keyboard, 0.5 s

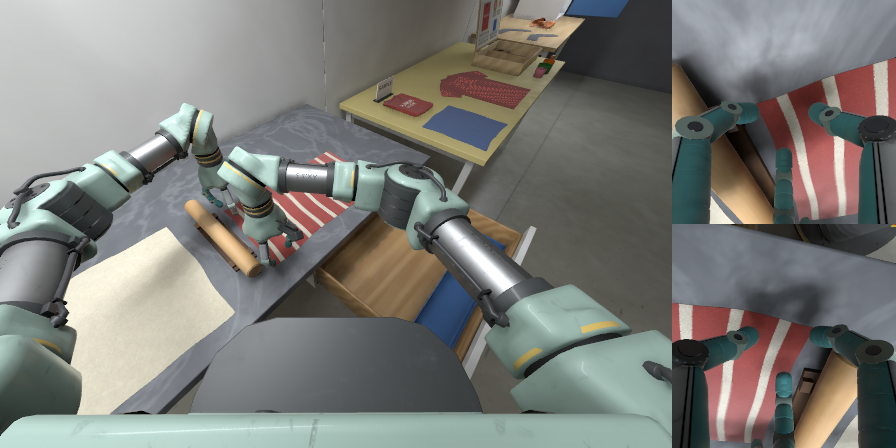R -154 503 335, 0 100 0, -87 0 -49, 54, tips 0 -35 147, 31 18 147, -30 17 147. L -308 504 497, 0 100 0, 50 0 86, 53, tips 0 35 147, 30 -17 147, -30 -17 147. Base. Head 0 50. Camera 1398, 0 77 64, 100 0 0

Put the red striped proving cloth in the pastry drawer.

R> f15 w1 x1 L> f15 s1 x1
